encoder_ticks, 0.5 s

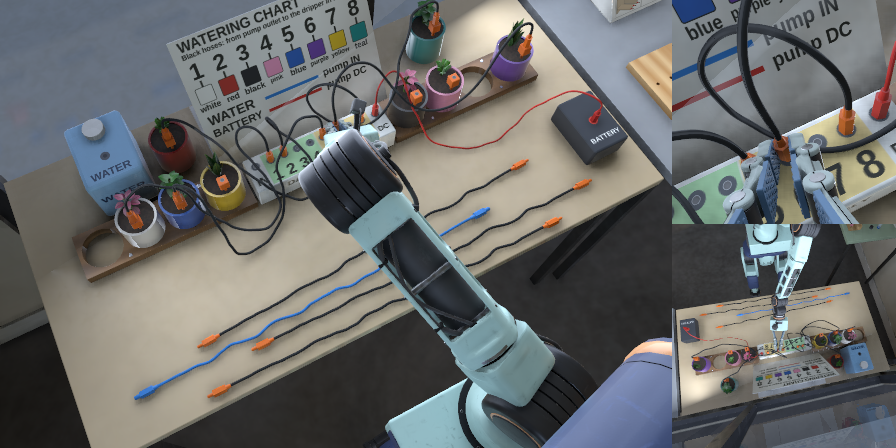R joints -23 57 -29 110 -8 -28 -144, 673 -46 93, 72 -15 -68, -21 -98 0, 12. Torso joints 437. Base. Camera 47 268 1200, 36 -18 -92, -45 -89 -1
1782,2697,1721,3304,1963,1728,414,12,437,0,0,2048

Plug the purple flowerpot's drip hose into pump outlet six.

1785,2723,1725,3291,1966,1723,418,0,436,0,0,2048
